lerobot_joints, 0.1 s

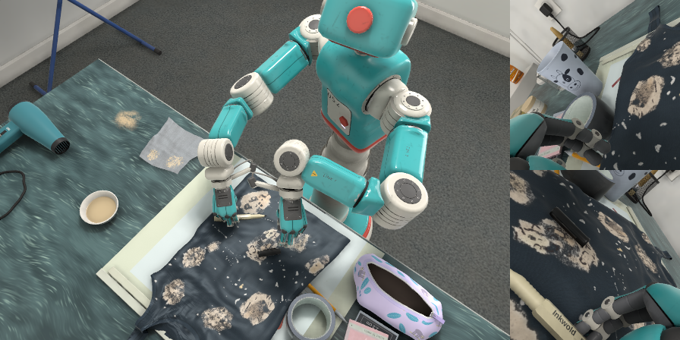R joints 83 -2 -55 49 72 -67 -18, 457 86 15, -11 11 -99, 50 86 4, 7, tips 9 21 82, 15 37 83, 3 38 83, -6 26 38, -14 26 35. L joints 104 47 -82 107 54 -116 115, 416 204 97, 16 2 -99, -41 -91 -9, 23, tips 10 -15 82, 16 -48 83, 4 -47 82, -7 -26 43, -14 -26 39. Torso joints 186. Camera 619 425 804, -29 -45 -84, -84 54 0
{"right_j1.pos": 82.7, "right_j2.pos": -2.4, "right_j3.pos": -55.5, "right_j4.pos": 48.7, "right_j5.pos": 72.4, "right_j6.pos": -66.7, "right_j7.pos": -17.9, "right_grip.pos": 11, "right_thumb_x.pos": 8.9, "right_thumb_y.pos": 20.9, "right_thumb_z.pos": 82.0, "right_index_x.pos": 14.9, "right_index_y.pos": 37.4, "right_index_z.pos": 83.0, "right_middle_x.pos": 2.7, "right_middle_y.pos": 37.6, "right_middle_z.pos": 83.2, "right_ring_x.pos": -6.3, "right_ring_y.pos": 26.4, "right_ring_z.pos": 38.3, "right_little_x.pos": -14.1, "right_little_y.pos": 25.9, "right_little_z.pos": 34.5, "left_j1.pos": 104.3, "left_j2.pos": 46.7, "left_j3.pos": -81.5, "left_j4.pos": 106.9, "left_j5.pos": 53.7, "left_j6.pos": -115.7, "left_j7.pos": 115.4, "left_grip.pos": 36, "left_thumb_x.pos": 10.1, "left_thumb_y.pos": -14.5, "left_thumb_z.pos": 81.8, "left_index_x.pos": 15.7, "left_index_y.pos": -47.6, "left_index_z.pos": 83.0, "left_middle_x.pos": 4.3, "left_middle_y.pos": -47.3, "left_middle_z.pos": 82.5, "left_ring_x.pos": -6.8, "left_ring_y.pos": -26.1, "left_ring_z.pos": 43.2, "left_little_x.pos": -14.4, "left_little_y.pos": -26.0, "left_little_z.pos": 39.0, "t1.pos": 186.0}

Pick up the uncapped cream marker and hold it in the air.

{"right_j1.pos": 82.8, "right_j2.pos": -2.3, "right_j3.pos": -55.4, "right_j4.pos": 48.9, "right_j5.pos": 72.4, "right_j6.pos": -66.9, "right_j7.pos": -17.7, "right_grip.pos": 0, "right_thumb_x.pos": 12.0, "right_thumb_y.pos": 41.1, "right_thumb_z.pos": 73.3, "right_index_x.pos": 13.9, "right_index_y.pos": 26.8, "right_index_z.pos": 78.3, "right_middle_x.pos": 3.5, "right_middle_y.pos": 27.1, "right_middle_z.pos": 77.2, "right_ring_x.pos": -6.4, "right_ring_y.pos": 26.5, "right_ring_z.pos": 37.9, "right_little_x.pos": -14.0, "right_little_y.pos": 25.8, "right_little_z.pos": 34.0, "left_j1.pos": 104.3, "left_j2.pos": 46.7, "left_j3.pos": -81.5, "left_j4.pos": 106.9, "left_j5.pos": 53.7, "left_j6.pos": -115.7, "left_j7.pos": 115.4, "left_grip.pos": 36, "left_thumb_x.pos": 10.2, "left_thumb_y.pos": -14.3, "left_thumb_z.pos": 81.8, "left_index_x.pos": 15.7, "left_index_y.pos": -47.3, "left_index_z.pos": 82.4, "left_middle_x.pos": 4.3, "left_middle_y.pos": -47.0, "left_middle_z.pos": 82.6, "left_ring_x.pos": -7.3, "left_ring_y.pos": -26.2, "left_ring_z.pos": 44.0, "left_little_x.pos": -14.0, "left_little_y.pos": -26.0, "left_little_z.pos": 39.8, "t1.pos": 186.0}
